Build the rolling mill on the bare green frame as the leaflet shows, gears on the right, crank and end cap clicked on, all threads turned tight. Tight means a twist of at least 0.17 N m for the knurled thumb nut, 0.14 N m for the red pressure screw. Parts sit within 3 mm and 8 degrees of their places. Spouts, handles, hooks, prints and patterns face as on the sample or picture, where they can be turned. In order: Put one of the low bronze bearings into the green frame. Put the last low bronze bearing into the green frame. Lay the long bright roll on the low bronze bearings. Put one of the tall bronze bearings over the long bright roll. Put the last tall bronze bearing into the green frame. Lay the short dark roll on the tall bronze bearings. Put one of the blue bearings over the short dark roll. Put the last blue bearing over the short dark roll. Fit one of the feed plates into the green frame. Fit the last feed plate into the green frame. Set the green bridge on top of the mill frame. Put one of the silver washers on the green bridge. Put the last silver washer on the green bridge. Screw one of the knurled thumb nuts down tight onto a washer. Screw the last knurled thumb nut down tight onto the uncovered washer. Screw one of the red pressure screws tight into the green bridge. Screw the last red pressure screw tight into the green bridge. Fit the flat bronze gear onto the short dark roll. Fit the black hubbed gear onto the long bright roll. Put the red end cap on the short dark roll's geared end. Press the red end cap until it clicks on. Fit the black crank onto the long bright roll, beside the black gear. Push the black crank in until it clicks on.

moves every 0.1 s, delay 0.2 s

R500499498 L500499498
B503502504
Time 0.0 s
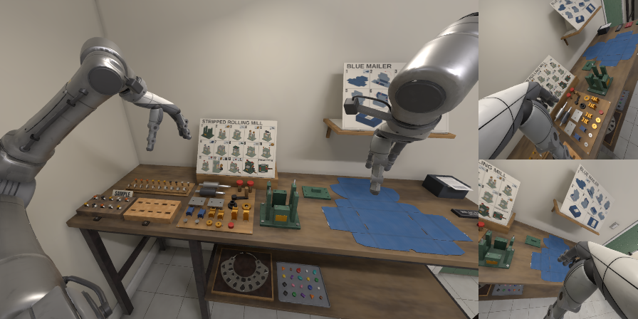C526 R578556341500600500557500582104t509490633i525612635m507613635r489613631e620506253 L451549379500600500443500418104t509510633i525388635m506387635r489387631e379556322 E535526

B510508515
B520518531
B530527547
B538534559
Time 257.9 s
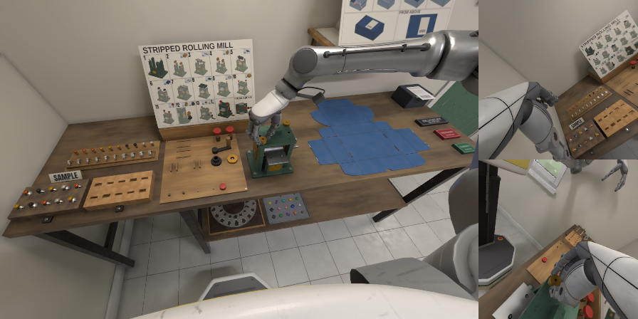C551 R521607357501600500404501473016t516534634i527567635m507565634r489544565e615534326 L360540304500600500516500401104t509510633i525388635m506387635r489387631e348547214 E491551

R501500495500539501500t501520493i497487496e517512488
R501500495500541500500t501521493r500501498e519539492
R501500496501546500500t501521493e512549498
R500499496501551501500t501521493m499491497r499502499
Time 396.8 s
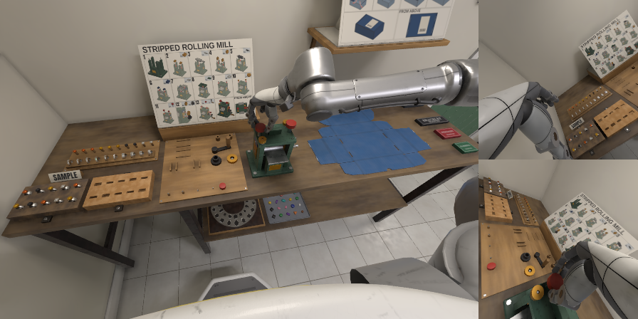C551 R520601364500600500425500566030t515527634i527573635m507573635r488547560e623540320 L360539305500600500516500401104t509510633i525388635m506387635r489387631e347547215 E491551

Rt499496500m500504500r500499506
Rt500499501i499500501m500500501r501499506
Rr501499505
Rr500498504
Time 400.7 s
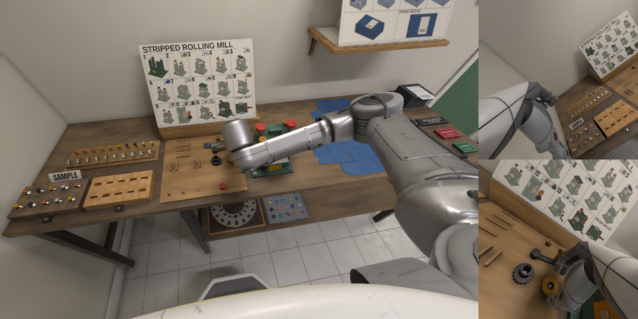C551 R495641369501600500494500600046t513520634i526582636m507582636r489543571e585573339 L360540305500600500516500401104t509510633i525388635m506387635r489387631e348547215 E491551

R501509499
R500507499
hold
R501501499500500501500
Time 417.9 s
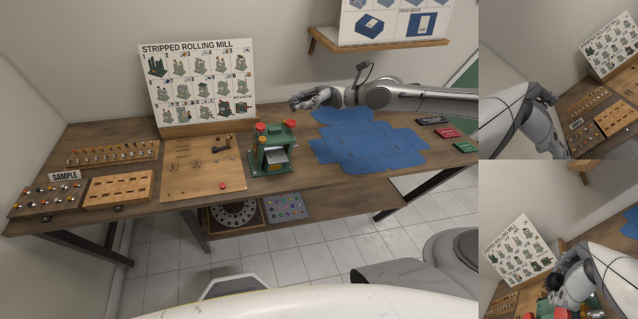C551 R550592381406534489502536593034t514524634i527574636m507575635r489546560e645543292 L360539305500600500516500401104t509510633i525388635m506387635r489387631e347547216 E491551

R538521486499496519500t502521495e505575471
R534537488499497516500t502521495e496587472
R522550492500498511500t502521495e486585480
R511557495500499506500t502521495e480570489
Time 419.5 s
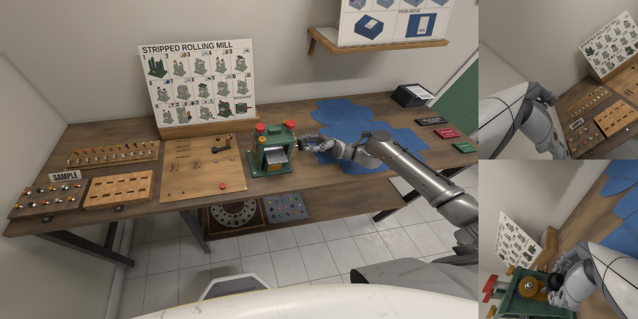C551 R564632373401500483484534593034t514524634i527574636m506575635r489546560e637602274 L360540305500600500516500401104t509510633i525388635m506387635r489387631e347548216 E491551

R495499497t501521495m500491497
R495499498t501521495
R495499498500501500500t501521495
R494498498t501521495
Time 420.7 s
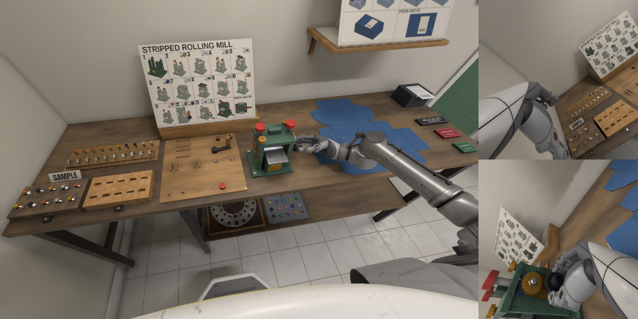C551 R558632371401501484485534593034t514524634i527574636m507575635r489546560e638601275 L360539305500600500516500401104t509510633i525388635m506387635r489387631e347547216 E491551

R494499498t502521495
R494499498t502521495
R495499498t502521495
R495499498t502521495
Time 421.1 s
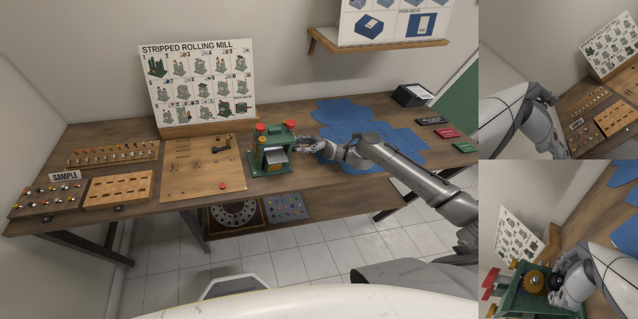C551 R555632371401501484485534593034t514524634i526574636m507575635r489546560e638601275 L360539305500600500516500401104t509510633i525388635m506387635r489387631e347547216 E491551

R494499498t502521495
R494499498t502521495
R496499498t502521495
Rt502521495
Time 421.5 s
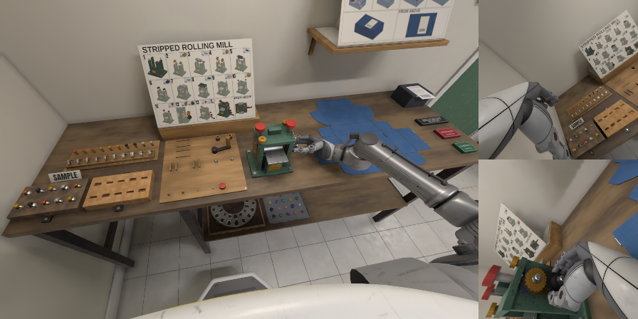C551 R553632371401501484485534593034t514524634i526574636m507575635r489546560e637601275 L360539305500600500516500401104t509510633i525388635m506387635r489387631e347547216 E491551

Rt502521495
Rt502521495
Rt501518496i498489498m500492498
Rt500507499i499495499m500497499
Rt500499500i500501500m500501500
hold
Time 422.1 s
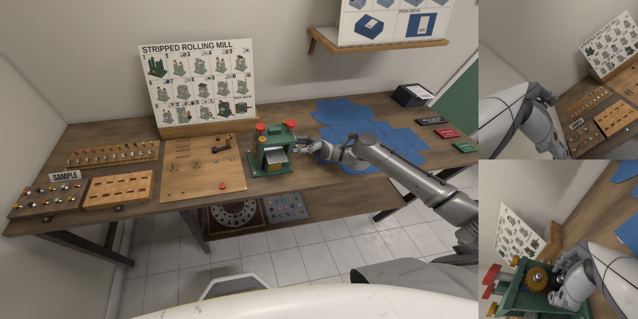C551 R552632370401501484485534593034t514524634i526574636m507575635r489546560e637601276 L360539305500600500516500401104t509510633i525388635m506387635r489387631e347547216 E491551

Ri500501500m500501500
Rt500499500i500501500
Rt500498500i500502500m500502500
Rt499495500i500506500m500506500r500499502
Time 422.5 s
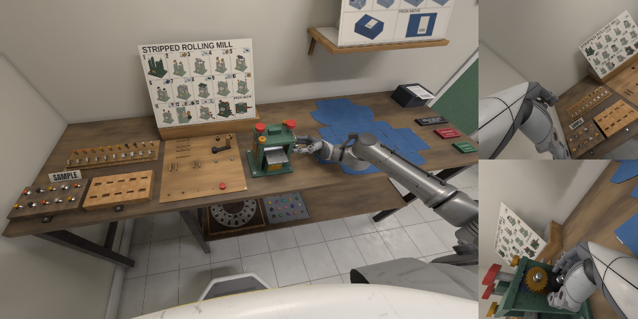C551 R552632370401501484485534593038t514522634i526576636m507577636r489546560e637601276 L360539305500600500516500401104t509510633i525388635m506387635r489387631e347547216 E491551

Rt499497500r500499506
Rt500499500m500503500r500497507
Rt500501500i499501499r500498507
R507500501i499500499m500499500r500499505
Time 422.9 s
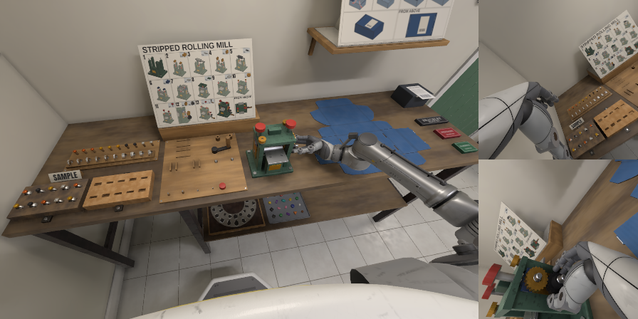C551 R552632370401501484485534593047t513519634i526581636m507582636r489545563e637601276 L360539305500600500516500401104t509510633i525388635m506387635r489387631e347547216 E491551

R516499502t500502500i499497500m500498500r500500504
R526499503t501505500i500495500m500495500
R533498504t501505500i500495500m500494500
R528483504t501505500i500494500m500494500
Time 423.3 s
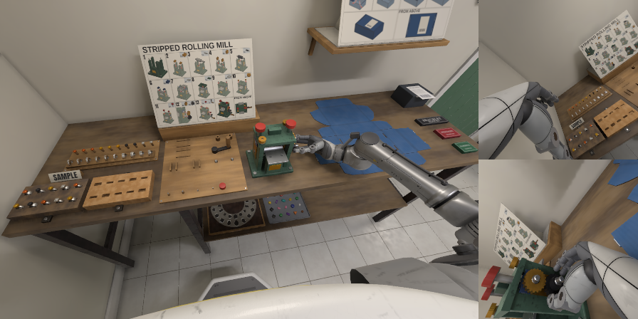C551 R555632371401501484485534593046t514520634i525581635m507582636r489543571e638601275 L360539305500600500516500401104t509510633i525388635m506387635r489387631e347547216 E491551

R518462503t501504500i500496500e514474501
R508446501t500505499m500497499r500500499
R503442499t500500499m500499500r500500499
R498442499501499499500t500501500r500501500
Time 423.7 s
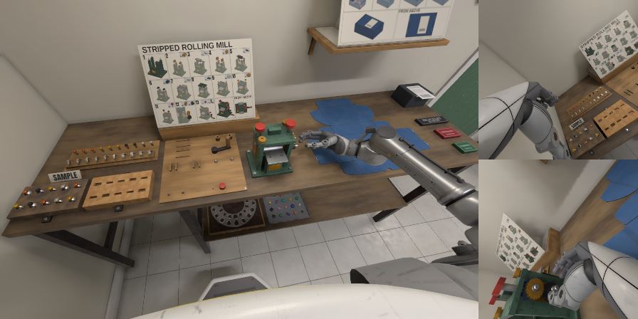C551 R565625373401501484485534593032t514526634i525574636m507575636r489543572e640597274 L360539305500600500516500401104t509510633i525388635m506387635r489387631e347547216 E491551

R493442500502498497500t500500501r500500501
R484447500504497493500e510454514
R475453501507495488500
R468466501509494485500
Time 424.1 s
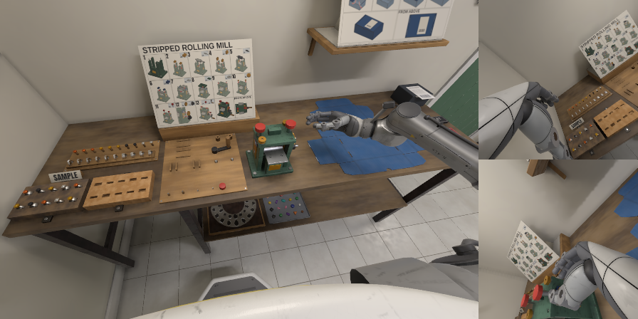C551 R565602373402503483485534593030t515528634i525574636m507574636r489544571e647581275 L360540305500600500516500401104t509510633i525388635m506387635r489387631e347548216 E491551

R465478501509494484500
R464489500509494484500
R464494500510493484500
R465498499510493484500
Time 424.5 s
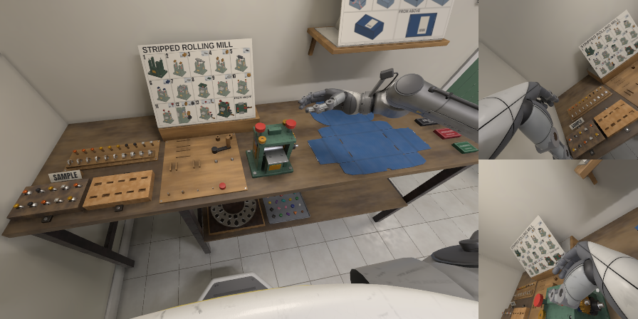C551 R553588374406524477483527595030t515528635i525574636m507574636r489543572e648563284 L360539305500600500516500401104t509510633i525388635m506387635r489387631e347547216 E491551

R465500498509494484500
R465500495509494484500
R465500492510494484500
R465501489510494484500
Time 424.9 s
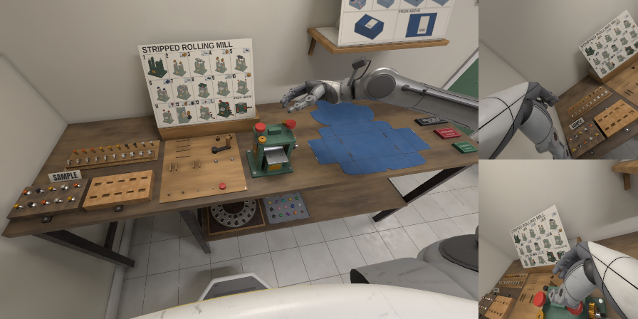C551 R539588373417548473479518596030t515528635i525574636m507574636r489543572e644557294 L360539305500600500516500401104t509510633i525388635m506387635r489387631e347547216 E491551

R466501487510494484500
R466501484510493484500
R467501481509493484500
R467501478509493484500
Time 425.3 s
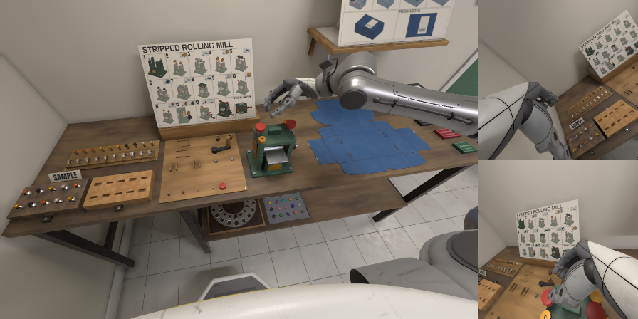C551 R525590370433569474474511596030t515528635i525574636m507574636r489543572e637558304 L360539305500600500516500401104t509510633i525388635m506387635r489387631e347547216 E491551

R467500475510494484500
R467501472510493484500
R468502470509493484500
R468506468509493484500
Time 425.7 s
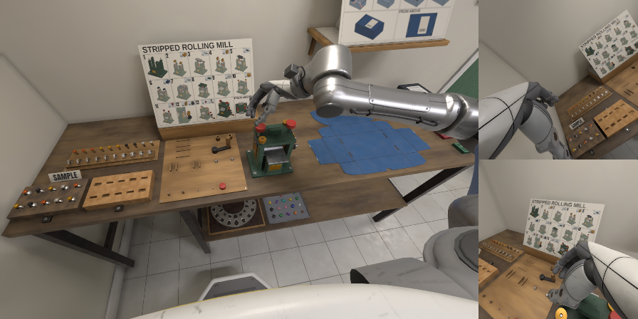C551 R512591362453586479467505594030t515528635i525574636m507574636r489543572e628561315 L360539305500600500516500401104t509510633i525388635m506387635r489387631e347547216 E491551

R469512467509493483500e455502533
R470522467509493484500e449506531
R471532469509494485500
R476543474507495488500
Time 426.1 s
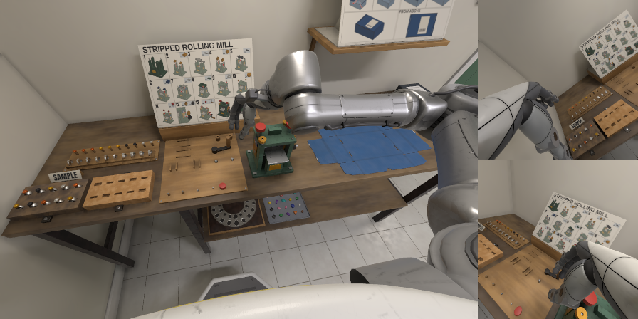C551 R500595350476596488459501591030t515528635i525574636m507574636r489543572e612562329 L360540305500600500516500401104t509510633i525388635m506387635r489387631e347547216 E491551

R482549479505496490500
R488554484504497493500
R492555489503498495500e482535495
R495554492502498497500e490533491
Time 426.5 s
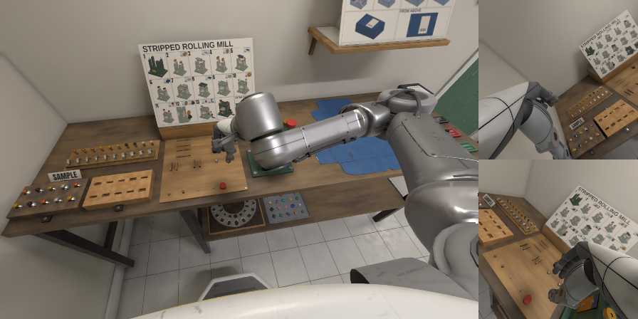C551 R491611339494600497452500588030t515528635i525574636m507574636r489543572e593571336 L360539305500600500516500401104t509510633i525388635m506387635r489387631e348547216 E491551

R497550495e495530489
R499540497
R501527499500500500500
R502513499
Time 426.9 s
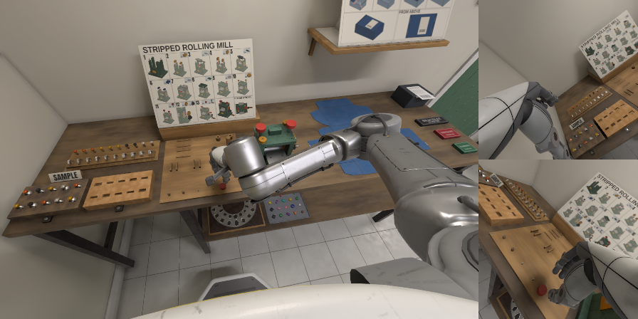C551 R488633336500600500450500587030t515528635i525574636m507574636r489543572e588585333 L360540305500600500516500401104t509510633i525388635m506387635r489387631e348548216 E491551

R501504499
hold
hold
R501504500
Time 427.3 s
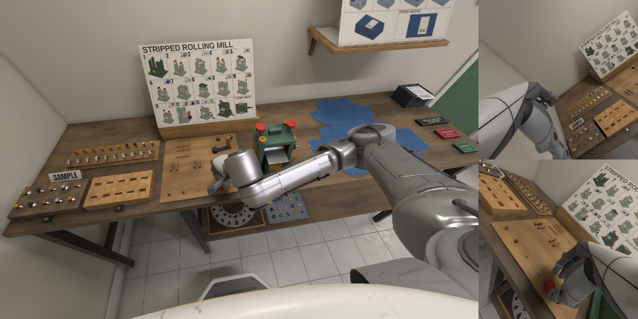C551 R487641336500600500450500587030t515528635i525574636m507574636r489543572e588590331 L360540305500600500516500401104t509510633i525388635m506387635r489387631e348548216 E491551

R501508500
R501511499
R501510499
R501508500
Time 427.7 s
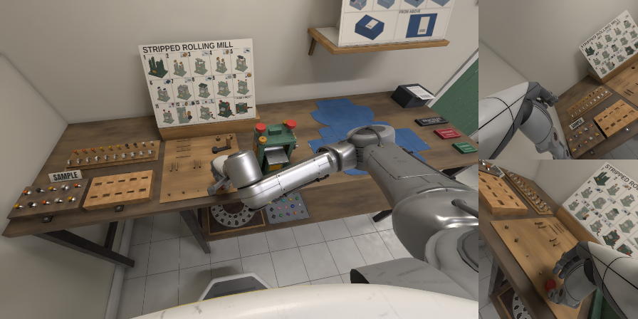C551 R487642336500600500450500587030t515528635i525574636m507574636r489543572e588591331 L360540305500600500516500401104t509510633i525388635m506387635r489387631e348547216 E491551

R501506500
R501504499
hold
hold
